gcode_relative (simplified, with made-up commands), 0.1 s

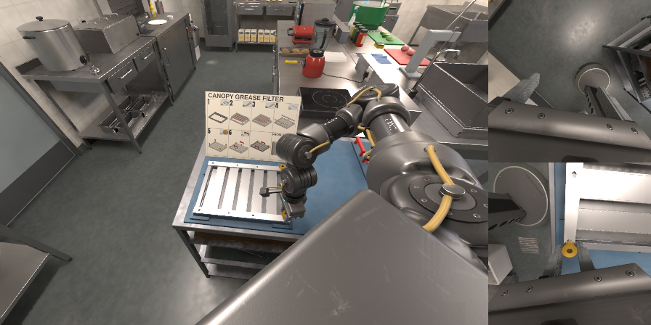R 289 -345 82, 0 0 -100, 91 -41 0, 27. L 417 475 326, 0 0 -100, 0 -100 0, 110. Base. Head -35 48. Camera 114 -45 700, 55 -38 -74, -57 -82 0

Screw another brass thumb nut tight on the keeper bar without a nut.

T1 G91 G1 X0.0 Y0.0 Z0.0 A-0.1 B0.1 C10.0 S0.3
